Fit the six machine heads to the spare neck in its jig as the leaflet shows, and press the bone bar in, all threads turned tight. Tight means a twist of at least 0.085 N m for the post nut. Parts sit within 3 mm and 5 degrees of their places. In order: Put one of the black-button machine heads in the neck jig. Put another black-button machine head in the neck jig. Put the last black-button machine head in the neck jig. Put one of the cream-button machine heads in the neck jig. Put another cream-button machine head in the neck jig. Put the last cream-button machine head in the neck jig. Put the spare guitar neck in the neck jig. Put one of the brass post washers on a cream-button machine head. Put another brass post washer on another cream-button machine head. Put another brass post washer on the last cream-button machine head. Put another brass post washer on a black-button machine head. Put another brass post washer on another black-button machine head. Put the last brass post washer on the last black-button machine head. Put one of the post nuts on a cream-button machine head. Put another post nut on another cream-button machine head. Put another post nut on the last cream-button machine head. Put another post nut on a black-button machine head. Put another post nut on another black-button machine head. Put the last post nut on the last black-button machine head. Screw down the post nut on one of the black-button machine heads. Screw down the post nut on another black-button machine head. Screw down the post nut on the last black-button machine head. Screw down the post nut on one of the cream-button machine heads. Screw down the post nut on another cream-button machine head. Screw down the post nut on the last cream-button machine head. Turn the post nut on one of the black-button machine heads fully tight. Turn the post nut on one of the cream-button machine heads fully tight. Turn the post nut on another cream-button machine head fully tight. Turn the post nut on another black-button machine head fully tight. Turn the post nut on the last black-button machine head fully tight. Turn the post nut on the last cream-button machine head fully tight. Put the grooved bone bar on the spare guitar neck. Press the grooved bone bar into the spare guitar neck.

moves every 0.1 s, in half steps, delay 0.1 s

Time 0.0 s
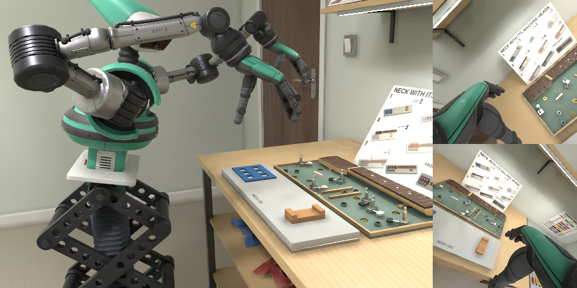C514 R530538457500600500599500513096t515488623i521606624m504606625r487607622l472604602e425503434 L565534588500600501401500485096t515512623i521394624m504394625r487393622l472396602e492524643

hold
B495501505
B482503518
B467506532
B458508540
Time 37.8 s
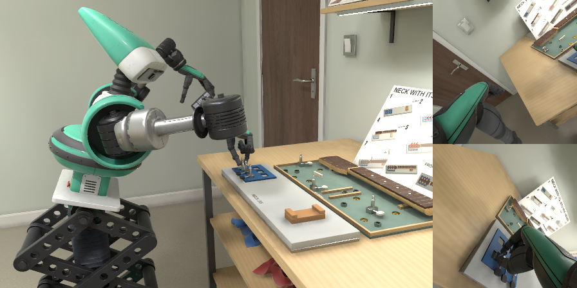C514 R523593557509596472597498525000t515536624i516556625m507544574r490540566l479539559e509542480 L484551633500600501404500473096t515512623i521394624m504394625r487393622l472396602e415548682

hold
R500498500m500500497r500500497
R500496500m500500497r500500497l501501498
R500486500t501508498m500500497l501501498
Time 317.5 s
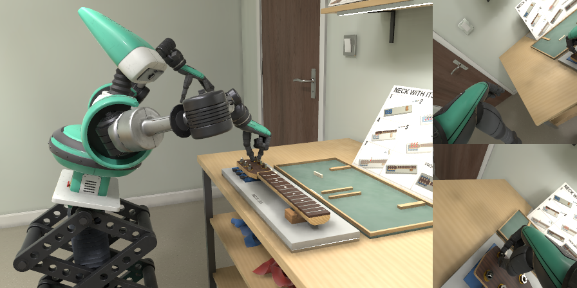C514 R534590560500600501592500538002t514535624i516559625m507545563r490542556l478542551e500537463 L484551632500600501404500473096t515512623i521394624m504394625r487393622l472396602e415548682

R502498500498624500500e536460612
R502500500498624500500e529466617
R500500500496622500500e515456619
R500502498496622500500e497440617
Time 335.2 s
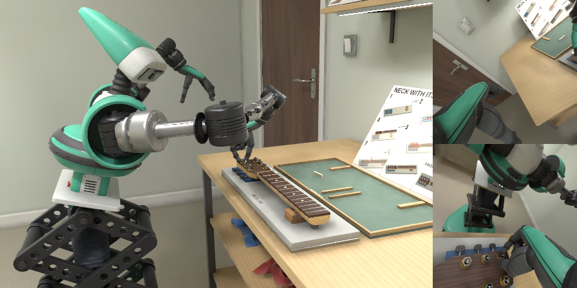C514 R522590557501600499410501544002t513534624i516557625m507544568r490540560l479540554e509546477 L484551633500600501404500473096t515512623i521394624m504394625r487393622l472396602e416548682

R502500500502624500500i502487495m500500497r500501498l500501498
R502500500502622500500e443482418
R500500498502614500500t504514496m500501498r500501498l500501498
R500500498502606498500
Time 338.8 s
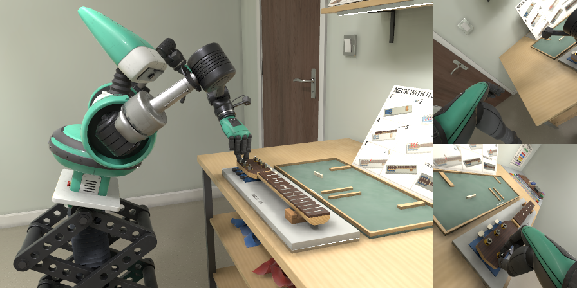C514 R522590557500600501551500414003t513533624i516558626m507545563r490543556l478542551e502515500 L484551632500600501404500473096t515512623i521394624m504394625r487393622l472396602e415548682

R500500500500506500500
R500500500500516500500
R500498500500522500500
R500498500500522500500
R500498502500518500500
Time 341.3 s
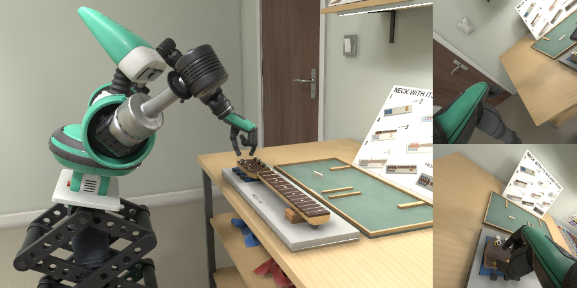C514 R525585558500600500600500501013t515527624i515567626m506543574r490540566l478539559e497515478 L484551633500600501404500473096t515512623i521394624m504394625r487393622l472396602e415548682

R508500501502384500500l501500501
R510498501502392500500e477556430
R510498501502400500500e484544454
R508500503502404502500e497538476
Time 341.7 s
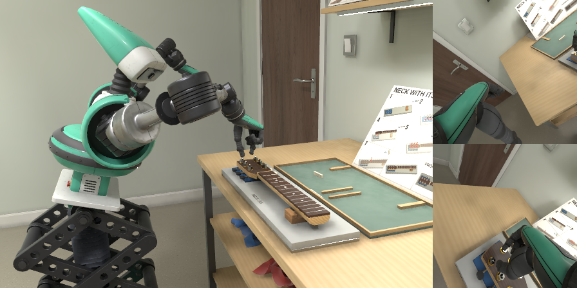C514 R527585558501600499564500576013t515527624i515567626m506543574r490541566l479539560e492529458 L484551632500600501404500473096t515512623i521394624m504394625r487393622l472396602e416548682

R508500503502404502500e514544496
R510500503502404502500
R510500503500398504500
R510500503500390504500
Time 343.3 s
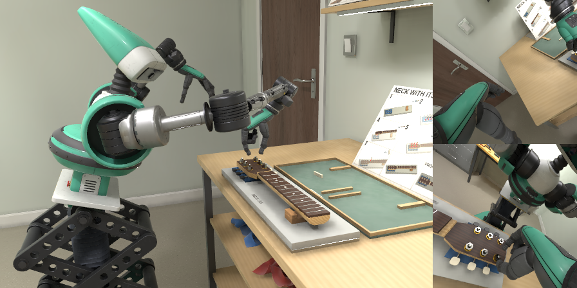C514 R533585560500600501400500491013t515527624i515567626m506543574r490541566l479539560e512542499 L484551633500600501404500473096t515512623i521394624m504394625r487393622l472396602e415548682

hold
hold
hold
R500502500
R500508500
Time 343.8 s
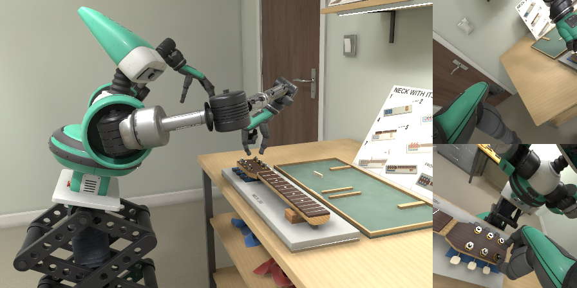C514 R533585560500600501400500491013t515527624i515567626m506543574r490541566l479539560e512542499 L484551633500600501404500473096t515512623i521394624m504394625r487393622l472396602e415548682

R500516500
R498522500t500502500i500496499
R498520498500502500500t500504500i501493500
R500514498t500504500
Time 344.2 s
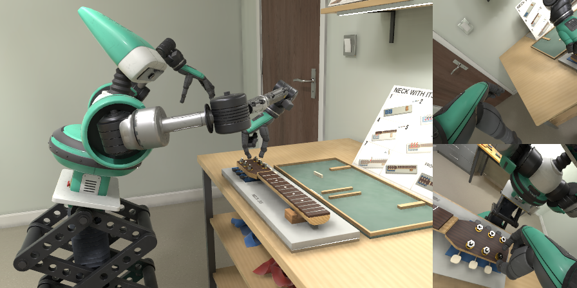C514 R533589560500600501400500491011t515528624i515565625m506543574r490541566l479539560e513543499 L484551633500600501404500473096t515512623i521394624m504394625r487393622l472396602e415548682

Rt500504500i501495500
Rt500504500i501494500
Rt500504500i501494500
Rt500502500i500497499
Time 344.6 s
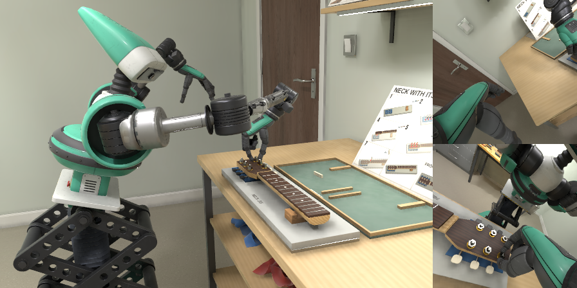C514 R533590560500600500400500492004t515532624i516559626m506544574r490541566l479539560e513544498 L484551633500600501404500473096t515512623i521394624m504394625r487393622l472396602e415548682

R500500500t501507498i501492497m500500499r500500498l500500498
Rt501513495i502488494m500500497r500500497
Rt501514495i502486494l501500497
R500500500500514500500t501515495i502485494m500500497r500500497l501500497
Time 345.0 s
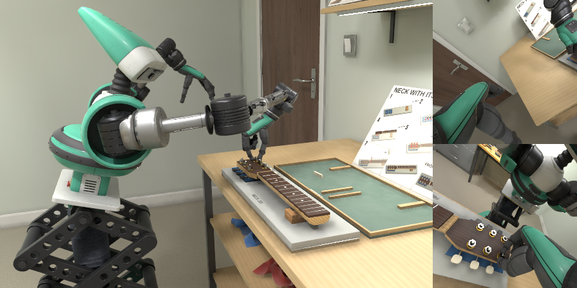C514 R533590560500600500400500492002t515533624i516557625m506544572r491540564l479539558e513544498 L484551633500600501404500473096t515512623i521394624m504394625r487393622l472396602e415548682

R500498500500538500500t501514496i502485495m500500497r500500497e496494470
R500498500500568500500m500500497l500500498
R500498500500596500500m500500497r499500497l500500498e486496417
R500500500502614500500
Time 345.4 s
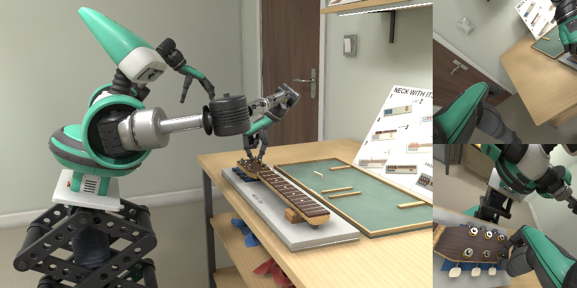C514 R533590560500600500403500524002t515533624i516557626m506544569r491540561l479539555e512544493 L484551633500600501404500473096t515512623i521394624m504394625r487393622l472396602e416548682

R500500500502620498500m500500497r500500497l500501498e466492391
R502500500502622500500
R502500500502622500500e452480403
R502500500502618500500m500500497r500501498l500501498
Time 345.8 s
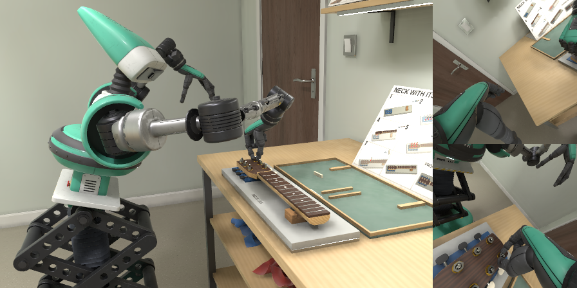C514 R533590560500600499461501592002t515534624i516557626m506544566r491540558l479540553e504542469 L484551633500600501404500473096t515512623i521394624m504394625r487393622l472396602e415548682

R502500498502610498500e454462437
R502500498502604498500
R500498498502598498500m500501499r499501499l500501499e467450476
R500500498502592500500
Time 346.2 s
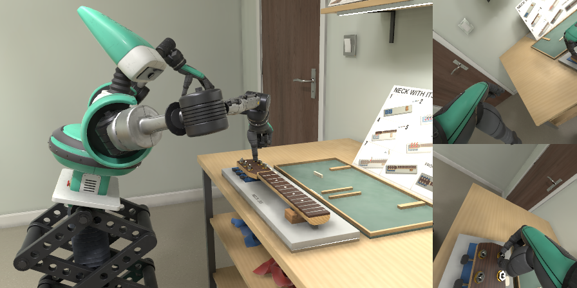C514 R534590561500600500532500595002t514534624i516557626m507544563r490541556l478541551e496534460 L484551633500600501404500473096t515512623i521394624m504394625r487393622l472396602e415547682

R502500498500592500500e491464505
R502500498500596498500t503513496r500502500e508486519
R500500498500598498500
R500500498500596498500
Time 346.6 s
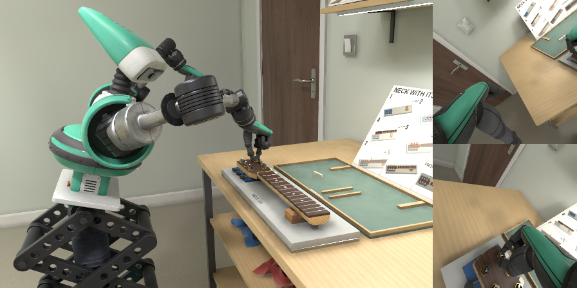C514 R534590561500600501578500563002t515534624i516557626m507545563r490543556l478542550e496530462 L484551633500600501404500473096t515512623i521394624m504394625r487393622l472396602e416548682

R500498498500592500500e523462570
R500498498500586500500
R500500498500578500500
R500500498498572500500e517474572
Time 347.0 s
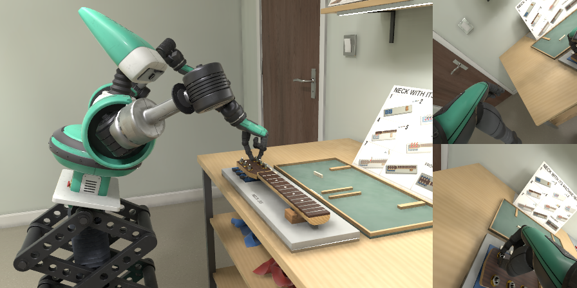C514 R534590560500600502600500500003t514533624i516557626m507545563r490543556l478542550e501523476 L484551633500600501404500473096t515512623i521394624m504394625r487393622l472396602e416548682

R500500498498566500500
R498498498498558500500
R498500498500554500500
R498500498500548500500e502486548
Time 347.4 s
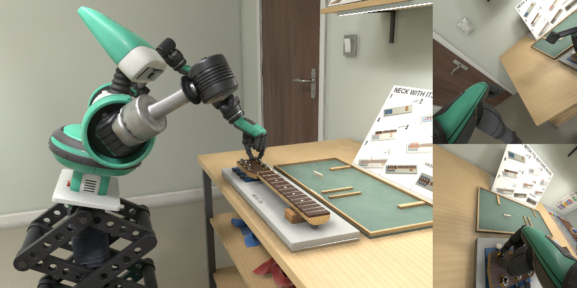C514 R534590560500600501593500464003t513533624i516557626m507545563r490543556l478542550e503521486 L484551633500600501404500473096t515512623i521394624m504394625r487393622l472396602e415548682

R498500498500542500500t506515496
R498500498498528500500
R498500498498514500500
R498500498500504500500
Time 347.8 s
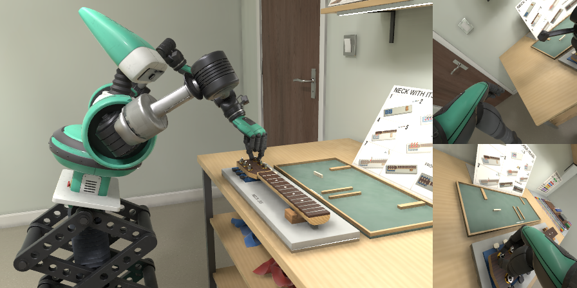C514 R534590560500600500581500441003t512533624i516557626m507545563r490543556l478542550e504519494 L484551633500600501404500473096t515512623i521394624m504394625r487393622l472396602e416548682

hold
hold
R498500500500512500500
R498500500500522500500t507515495i502486495e501496520
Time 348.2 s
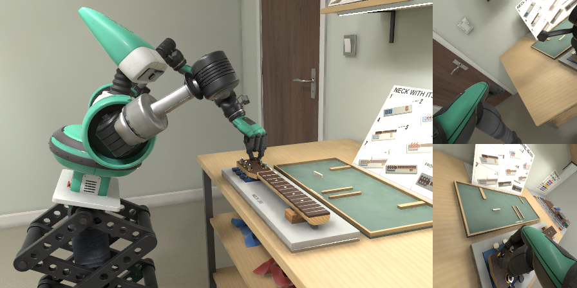C514 R534590560501600501579500439003t512533624i516557626m507545563r490543556l478542550e504519495 L484551633500600501404500473096t515512623i521394624m504394625r487393622l472396602e416548682

R498500500500530502500
R498500498500530502500
R498500498500528500500t508515495
R498500498500524500500
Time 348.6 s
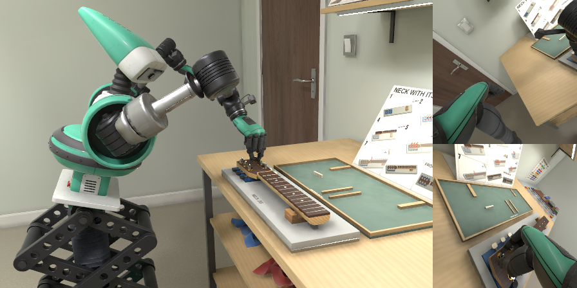C514 R534590560500600501565500424004t512533624i516557626m507545563r490543556l478542550e505519499 L484551633500600501404500473096t515512623i521394624m504394625r487393622l472396602e416548682

R498500500500516500500
hold
hold
hold
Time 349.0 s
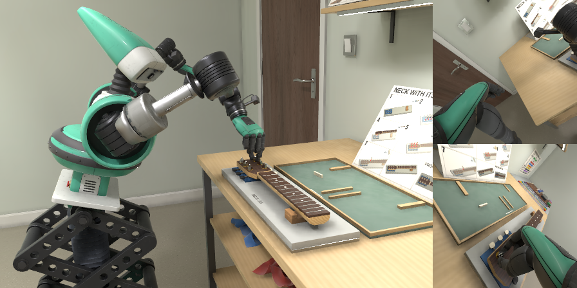C514 R533590560500600500559500420002t515534624i516557626m507545563r490543556l478542550e505520500 L484551632500600501404500473096t515512623i521394624m504394625r487393622l472396602e416548682

R504498503500502500500t503507498i501493498
Rt500501500i500499500
R504498503502502500500t500499500i500501500
R504496501t501498500i500501500
R502486502t501498500i500501500
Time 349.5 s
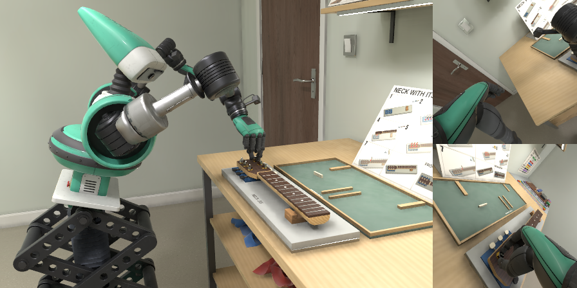C514 R533590560500600501558501419005t513532624i515559626m507545563r490543556l478542550e505520501 L484551633500600501404500473096t515512623i521394624m504394625r487393622l472396602e416548682

R502474500t501498500i500502500
R500472500500492498500t500495500i499508499m500498503r500498503l500499503
R500478498500482500500t500497500i499507499m500498505r500499503
R500490498500462500500i500504499m500499508r500498506l501498506e490488471
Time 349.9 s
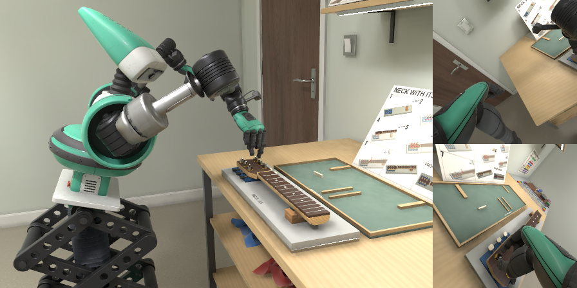C514 R534586560500600501559501420009t514529624i515562626m507545563r490543557l478542551e504518500 L484551633500600501404500473096t515512623i521394624m504394625r487393622l472396602e416548682

R501496496500442500500t501500500l500499503e488488453
R501500492500416500500m500500504r500500504
R501498490500398500500m500500502r500500502l501499503
R501500490500384500500m500500502r500500502e477526382
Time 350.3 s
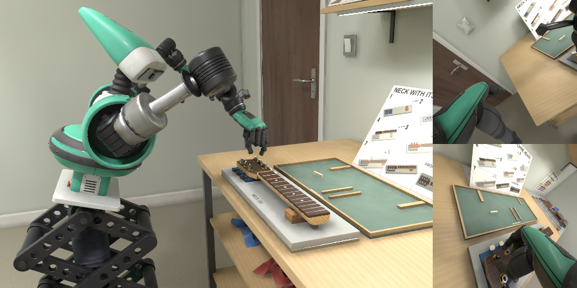C514 R534585559500600501589500455012t515527624i516566625m507543571r490541563l478540556e501518485 L484551633500600501404500473096t515512623i521394624m504394625r487393622l472396602e416548682

R501500492500380500500m500500502r500500502e471538379
R501500492500378500500r500500502l500500502e465548383
R501498490502382500500m499501502r500499501
R501498490502388500500r500499501
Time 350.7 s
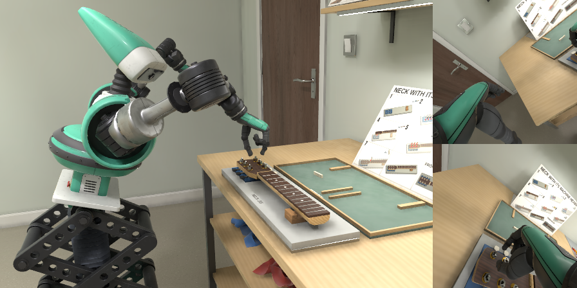C514 R534585558500600500597500525012t515527624i516566625m507543573r490541565l479539559e497524468 L484551632500600501404500473096t515512623i521394624m504394625r487393622l472396602e416548682

R503500492502396500500
R503500494502402502500
R503500494502404502500
R503498494502404502500e519554504 Le500500500
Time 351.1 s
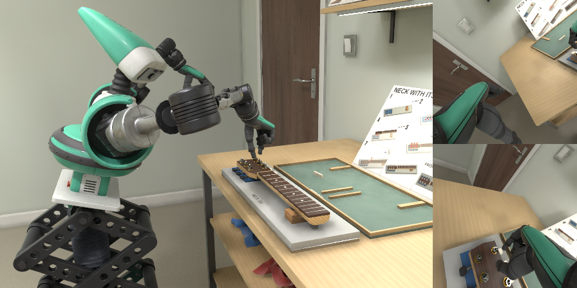C514 R534585556501600499555500583013t515527624i516566625m506544574r490540566l479539560e493534456 L484551632500600501404500473096t515512623i521394624m504394625r487393622l472396602e416548682

R503500494500396502500e535568522
R503502492500386502500
R501500492500378502500
R501498492500376502500e553512584
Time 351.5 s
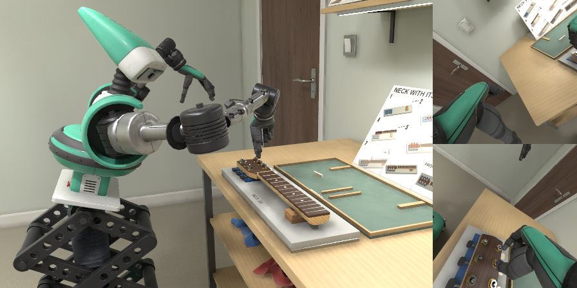C514 R535585554501600500477500597013t515527624i516566625m506544574r490540566l479539560e501546463 L484551632500600501404500473096t515512623i521394624m504394625r487393622l472396602e415548682

R501498494498376502500e550504596
R501500492498376502500e543492601
R499500492498382502500e535490598
R499500492498392502500e525490590
